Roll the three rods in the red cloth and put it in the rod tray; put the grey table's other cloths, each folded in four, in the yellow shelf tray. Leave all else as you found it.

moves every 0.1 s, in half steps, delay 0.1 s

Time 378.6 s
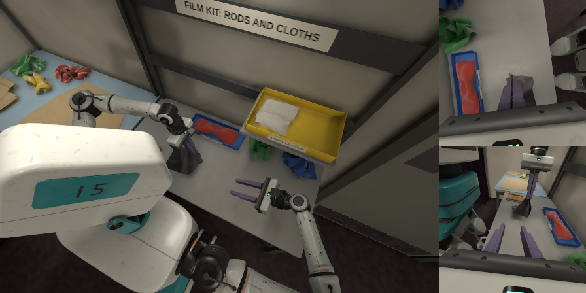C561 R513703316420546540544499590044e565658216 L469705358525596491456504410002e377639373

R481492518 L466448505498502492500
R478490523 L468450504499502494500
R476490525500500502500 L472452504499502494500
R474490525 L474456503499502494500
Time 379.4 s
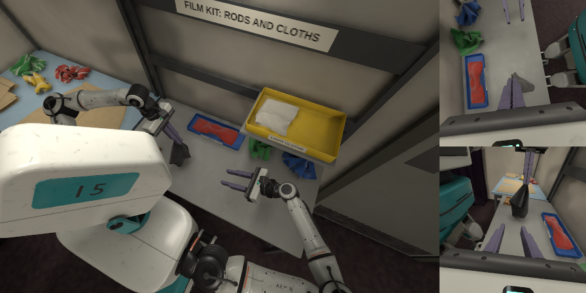C561 R504699326420545540544500590044e569653227 L456684360536593488455506411002e358637368

R481490518500500500500e505500524 L488478502498500498500
R483492516e504504520 L490480502497500496500
R488496513 L492484502
R492496510 L492488502
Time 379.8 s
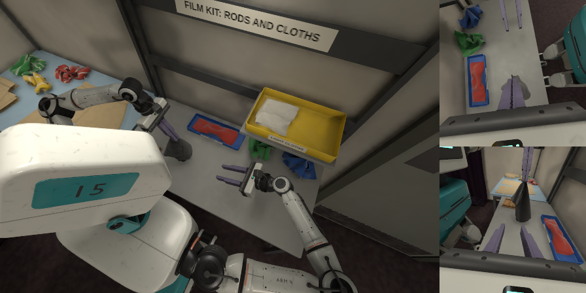C561 R500697330420545539544500590044e570653232 L454679360538592487455506411002e355637367

R495498505 L494490501
R497498505 L496490503500500498500
hold
L498498500
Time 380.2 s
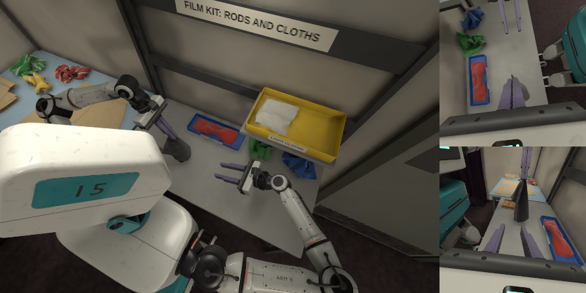C561 R498697332420545540544500590044e570652234 L452676361539591487455506411002e354636366

R500500500
hold
hold
hold
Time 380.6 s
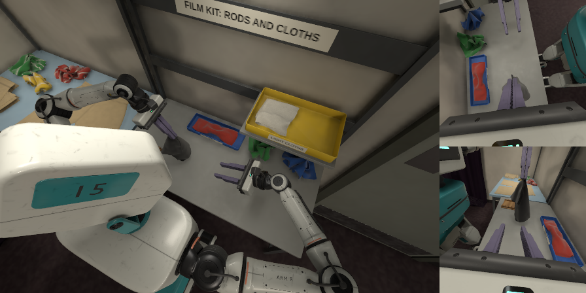C561 R498697332420545540544500590044e570652234 L452676361539591487455506411002e354636366

hold
hold
hold
hold
